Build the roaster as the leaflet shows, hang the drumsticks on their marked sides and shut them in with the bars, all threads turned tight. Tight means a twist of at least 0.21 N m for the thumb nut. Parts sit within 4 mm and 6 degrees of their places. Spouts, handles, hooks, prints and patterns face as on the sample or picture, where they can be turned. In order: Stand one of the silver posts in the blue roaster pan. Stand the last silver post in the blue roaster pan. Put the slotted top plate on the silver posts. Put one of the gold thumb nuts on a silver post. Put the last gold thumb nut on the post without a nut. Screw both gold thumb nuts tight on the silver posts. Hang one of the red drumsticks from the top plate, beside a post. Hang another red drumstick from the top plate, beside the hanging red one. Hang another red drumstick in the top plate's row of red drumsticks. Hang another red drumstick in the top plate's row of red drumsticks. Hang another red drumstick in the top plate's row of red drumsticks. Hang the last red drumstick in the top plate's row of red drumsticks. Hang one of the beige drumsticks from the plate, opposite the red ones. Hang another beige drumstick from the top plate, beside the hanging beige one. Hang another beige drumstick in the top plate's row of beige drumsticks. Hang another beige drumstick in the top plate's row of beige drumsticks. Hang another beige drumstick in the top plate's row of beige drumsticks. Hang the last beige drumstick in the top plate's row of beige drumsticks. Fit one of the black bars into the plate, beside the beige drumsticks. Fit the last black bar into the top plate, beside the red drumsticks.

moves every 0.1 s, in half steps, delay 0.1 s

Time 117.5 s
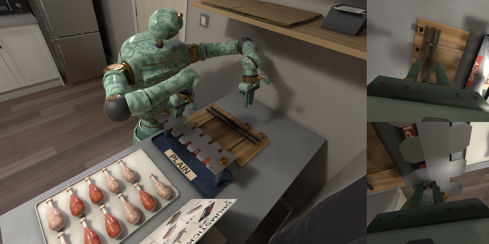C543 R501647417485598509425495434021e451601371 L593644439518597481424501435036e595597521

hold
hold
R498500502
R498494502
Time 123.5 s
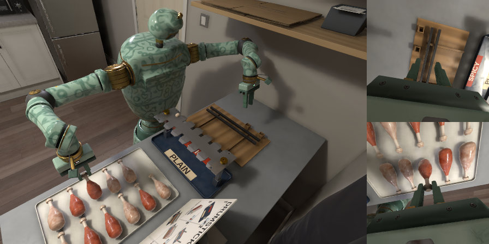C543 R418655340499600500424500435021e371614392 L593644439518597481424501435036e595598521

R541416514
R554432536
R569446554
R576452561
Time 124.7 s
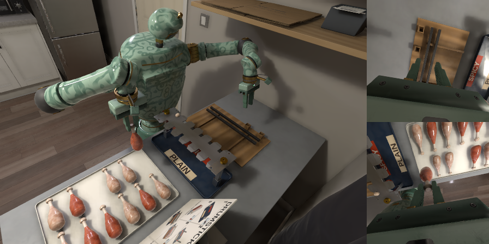C543 R466619374499600499424499435021e400596374 L593644439518597481424501435036e595598521

R580456565e583454488
R582462565e586454493
R583468566e589460497
R583482568
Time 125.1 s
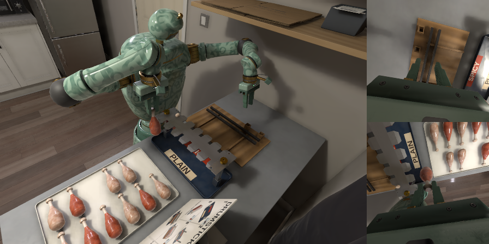C543 R484611387499600499424499435021e418586373 L593644439518597481424501435036e595598521

R587494570
R589500570
R589500570
R588500572
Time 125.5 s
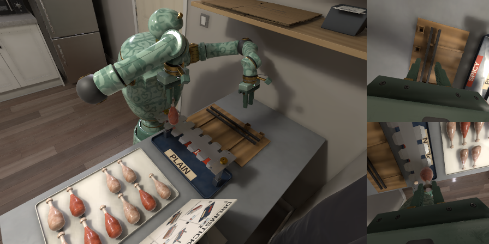C543 R500611400499600499424499435021e440583374 L593644439518597481424501435036e595598520

R585502570
R582510565
R573522558
R553548543
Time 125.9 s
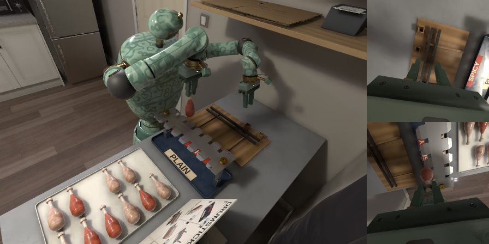C543 R519614415499600499424499435021e459583380 L593644439518597481424501435036e595598521

R532574526e540560496
R513592508
R502598498
R491592493
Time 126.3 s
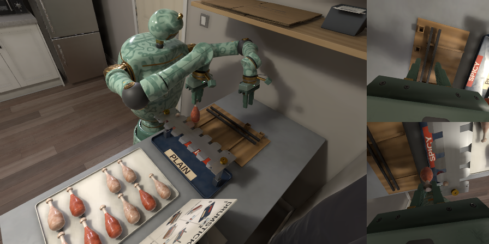C543 R522631416500600499424500435021e465597378 L593644439518597481424501435036e595598521

R487580494
R489558494
R493536495
R496516499
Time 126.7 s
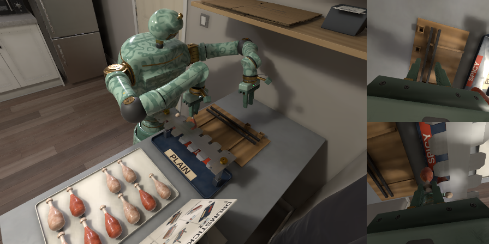C543 R520645415500600499424500435021e462606375 L593644439518597481424501435036e595598521

hold
hold
hold
R495500495500500502500
R488500488501500504500
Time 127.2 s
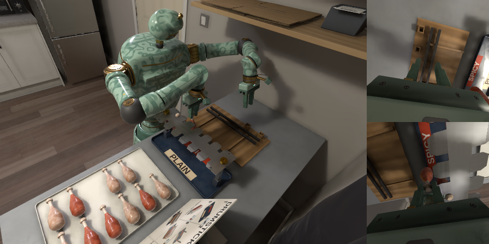C543 R519646415499600499424499435021e462607375 L593644439518597481424501435036e595598521

R479502479499502506500
R470502472499500508500
R465504469
R468504472501500504500
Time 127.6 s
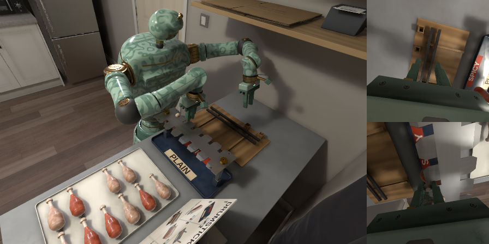C543 R513647408495600500424496435021e456606372 L593644439518597481424501435036e595598521

R477504481
R489502492
R496502499
R498500500
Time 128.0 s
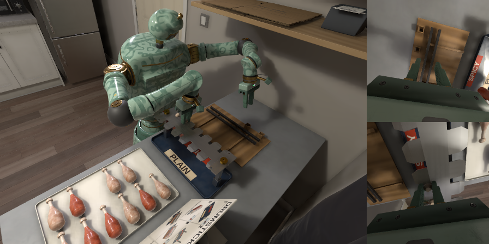C543 R510647406494600500424495435021e453606371 L593644439518597481424501435036e595598521

hold
hold
R498500500500500500515
hold
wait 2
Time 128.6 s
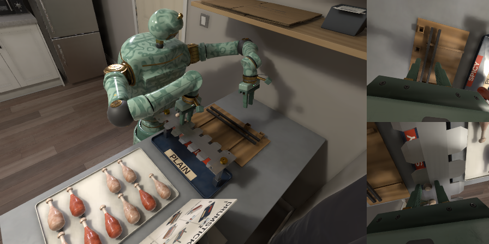C543 R510647406494600500424495435036e452606371 L593644439518597481424501435036e595598521

R500494502
R500482502
R491468495
R478458487
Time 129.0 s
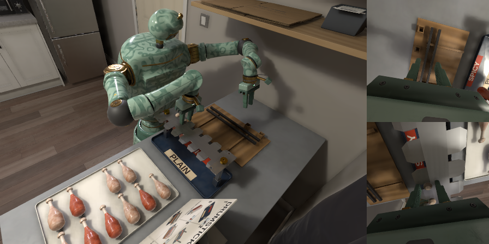C543 R510645406494600500424495435036e452604371 L593644439518597481424501435036e595598521

R456462474e452484489
R431478460500500498500
R415492448
R407496443
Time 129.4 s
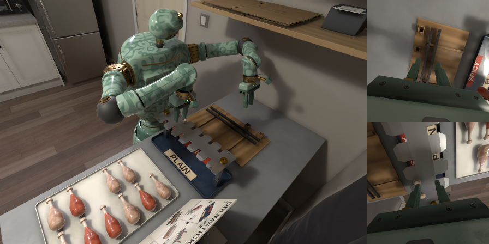C543 R497639398495600500424496435036e437602368 L593644439518597481424501435036e595598521

R405502443500500500500
R405508445
R407514445500500500500
R407520445
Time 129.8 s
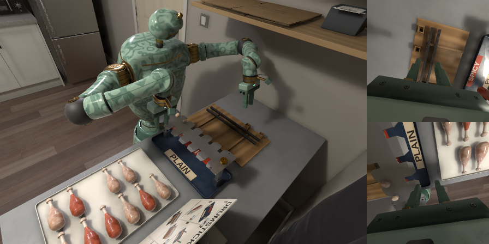C543 R479640388496600500424497435036e411604369 L593644439518597481424501435036e595598521

R407524443
R407526443498500500500
R405526445
R407526445500500498500
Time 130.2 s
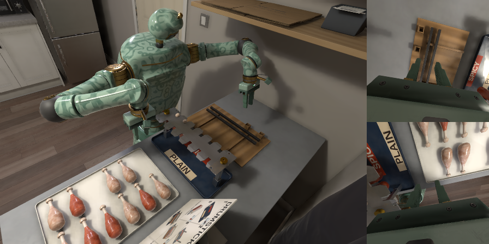C543 R460645376496600500424497435036e389608377 L593644439518597481424501435036e595598521

R407526443
R407528443
R407528445
R407526443498500500500
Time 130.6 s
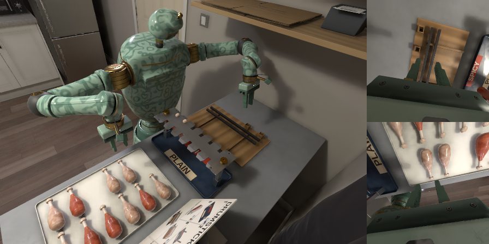C543 R437652364498600501424499435036e373613389 L593644439518597481424501435036e595598521

R407526443
R407526443
R405528443498500500500
R405528443e474510532
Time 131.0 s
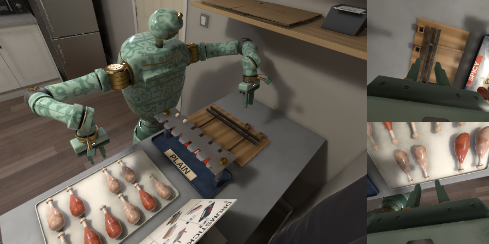C543 R417657352498600500424499435036e365614399 L593644439518597481424501435036e595598521

R407528443500500498500
R413530446
R424538455
R444552466
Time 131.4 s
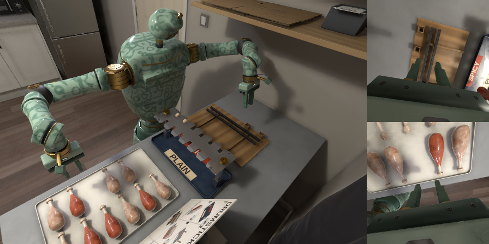C543 R401663343499600501424500435036e362615403 L593644439518597481424501435036e595598521

R466554479498500500500
R486544490
R496528499
hold
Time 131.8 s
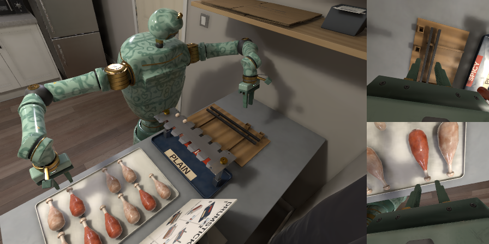C543 R395674339499600500424500435036e362616403 L593644439518597481424501435036e595598521

hold
hold
R500510500e498508502
R500524502e498510502
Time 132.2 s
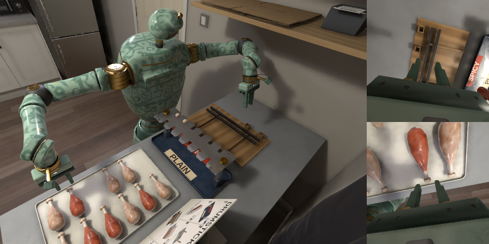C543 R395674339499600500424499435036e362616403 L593644439518597481424501435036e595598521

R500540502e500512498
R500550502e500506500
R500544502
R500530502
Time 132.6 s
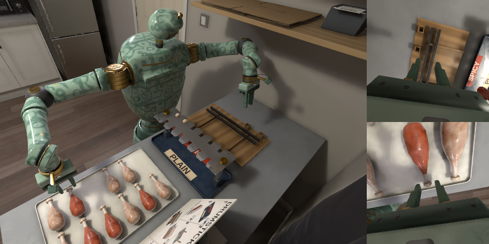C543 R395683339499600500424499435036e363618402 L593644439518597481424501435036e595598521

hold
R500502502
hold
hold
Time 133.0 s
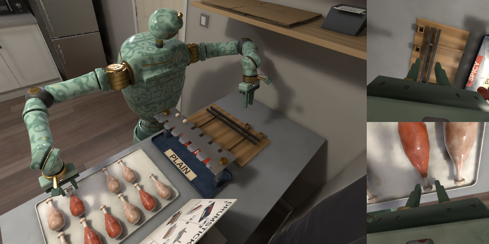C543 R395686340499600500424499435036e363618402 L593644439518597481424501435036e595598521

R498500500498500500464
hold
hold
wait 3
R504484497500500498507
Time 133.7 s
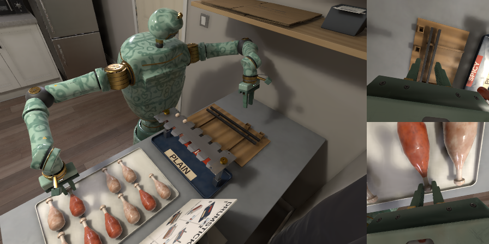C543 R395686340499600499424499435020e362618403 L593644439518597481424501435036e595598521

R509466491
R515440482500500500500
R522418472
R529406463500500500507
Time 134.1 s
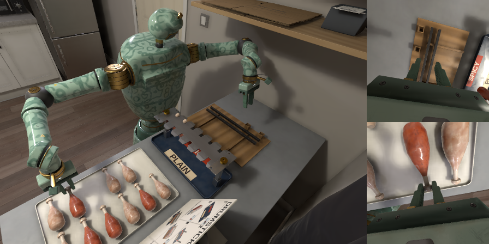C543 R397677337499600499424499435021e364616400 L593644439518597481424501435036e595598521

R535404460
R535402464
R532402473
R538410494
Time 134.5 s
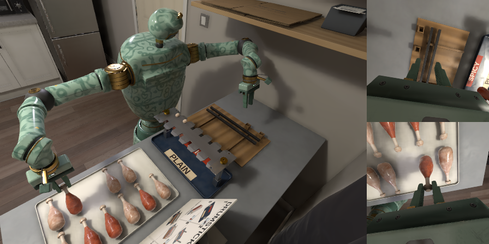C543 R404656328500600499424499435021e372613391 L593644439518597481424501435036e595598521

R549422517
R566438539
R579452553
R588458560
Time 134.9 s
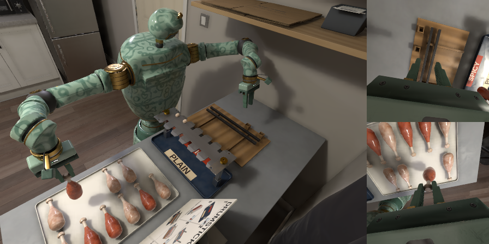C543 R416641333499600499424499435021e376611387 L593644439518597481424501435036e595598521

R588460562
R590462561502500500500
R590462561e539474474 Le502500500
R590462559e541462476 Le502500500
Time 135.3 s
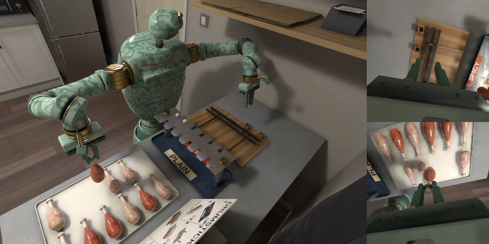C543 R435633345499600499424499435021e383608381 L593644439518597481424501435036e595598521

R588460562e549456476
R588460562e555458476
R590460561e560450479
R590460559
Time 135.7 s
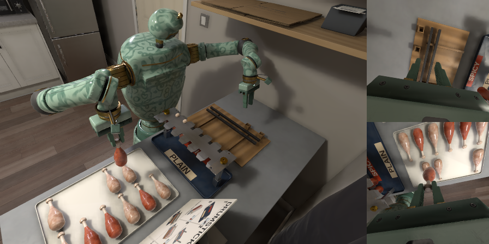C543 R457623359499600499424499435021e394598376 L593644439518597481424501435036e595598520

R590460561
R590462561
R590462561e583458490
R590466561e584458495
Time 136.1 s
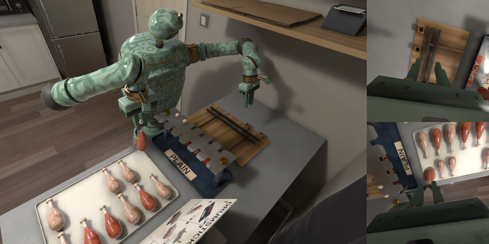C543 R474616370499600499424499435021e411590373 L593644439518597481424501435036e595598520

R590472561e593466498
R592484563e597484498
R594492563
R597498564
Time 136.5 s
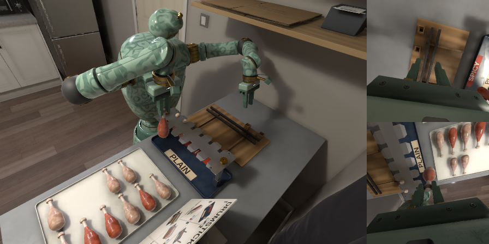C543 R493611382500600499424499435021e431584373 L593644439518597481424501435036e595598521

R597500564
R597502564
R594502563
R590508561
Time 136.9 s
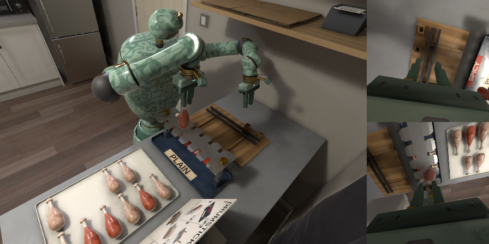C543 R514611395500600499424499435021e453583378 L593644439518597481424501435036e595598521

R583518556
R561544541
R538572527e542558500
R516592510
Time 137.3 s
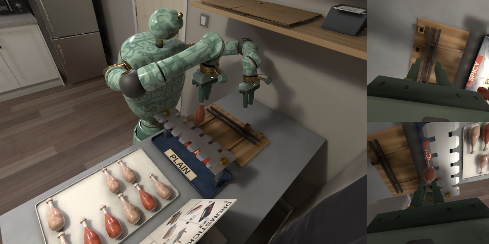C543 R529617406500600499424499435021e466589382 L593644439518597481424501435036e595598521

R502600500
R493596495
R489584492
R489560492
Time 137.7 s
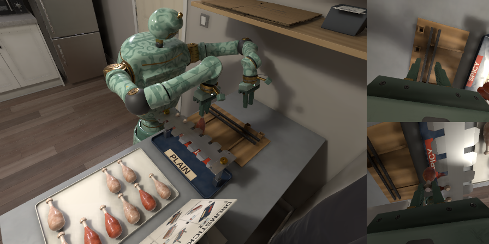C543 R530638406500600499424499435021e465603377 L593644439518597481424501435036e595598521

R491538495
R496516499
hold
hold
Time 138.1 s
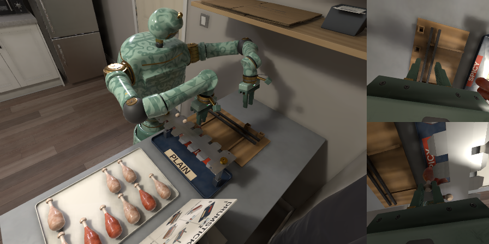C543 R528645404500600499424499435021e464607376 L593644439518597481424501435036e595598521

R493500497502502500500
R488500490504502497500
R479502481506500497500
R472502472508500497500
